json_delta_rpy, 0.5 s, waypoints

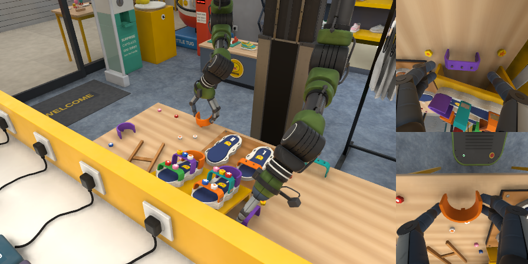R 278 -173 53, 8 3 -100, -9 100 2, 66, tips 0 -44 145, 12 40 146, -12 39 147. L 605 222 73, -2 -33 -94, 100 -6 0, 97, tips 0 57 145, 12 -56 146, -12 -56 146. Base. Camera 1102 438 691, -64 -51 -57, -60 80 -3

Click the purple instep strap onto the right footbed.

{"right": {"position": {"x": -1.2, "y": 37.4, "z": 11.1}, "rotation": {"roll": 14.2, "pitch": -0.3, "yaw": -47.6}, "grip": 0.41, "thumb": {"thumb_x": 0.0, "thumb_y": 9.0, "thumb_z": -1.0}, "index": {"index_x": 0.0, "index_y": -9.0, "index_z": -1.0}, "middle": {"middle_x": 0.0, "middle_y": -9.0, "middle_z": -1.0}}, "left": {"position": {"x": -0.1, "y": 0.1, "z": 0.0}, "thumb": {"thumb_x": 0.0, "thumb_y": -0.1, "thumb_z": 0.1}, "index": {"index_x": 0.0, "index_y": -0.5, "index_z": -0.1}, "middle": {"middle_x": 0.0, "middle_y": -0.5, "middle_z": -0.1}}, "base": {"forward": -0.1, "left": -0.2, "turn_left": 0.0}}
